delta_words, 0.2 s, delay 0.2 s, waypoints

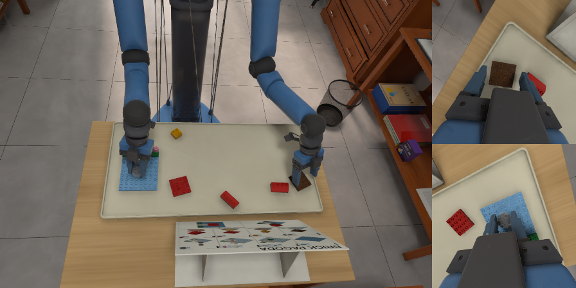R -156 873 425, -5 94 -34, -99 0 16, 30. L 431 896 445, 18 92 -35, -88 0 -47, 73. Base. Camera 949, 10 84 53, 99 -12 0

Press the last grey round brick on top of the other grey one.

R left 2 down 12 away 19 cw 2 close 30 L right 1 tipaway 1 B500500500
